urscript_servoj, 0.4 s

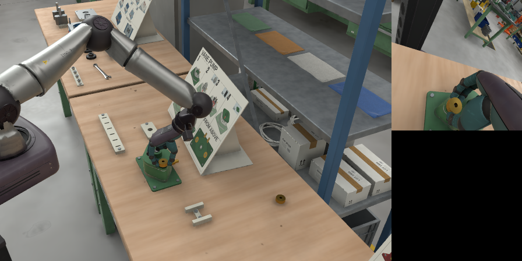R joints -8 80 -55 80 -116 -94 -9, 454 -138 85, 0 -1 -100, -62 79 0, 22, tips 15 27 124, 23 65 125, 6 64 125, -10 41 57, -21 41 52. Torso joints 805. Base. Camera -226 -866 927, 61 53 -59, 66 -75 1
servoj([-0.1407, 1.4007, -0.9539, 1.3917, -2.0176, -1.6411, -0.1652])
rq_move(196)
set_thumb([0.015, 0.027, 0.124])
set_index([0.023, 0.065, 0.125])
set_middle([0.006, 0.064, 0.125])
set_ring([-0.010, 0.041, 0.057])
set_little([-0.021, 0.041, 0.052])
set_torso([0.805])
set_base([0.000, 0.000, 0.0000])

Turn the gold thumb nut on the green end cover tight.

servoj([-0.0484, 1.3004, -0.8868, 1.6854, -1.5498, -1.4799, 0.3588])
rq_move(235)
set_thumb([0.017, 0.043, 0.120])
set_index([0.022, 0.056, 0.123])
set_middle([0.006, 0.055, 0.122])
set_ring([-0.011, 0.042, 0.056])
set_little([-0.021, 0.042, 0.051])
set_torso([0.806])
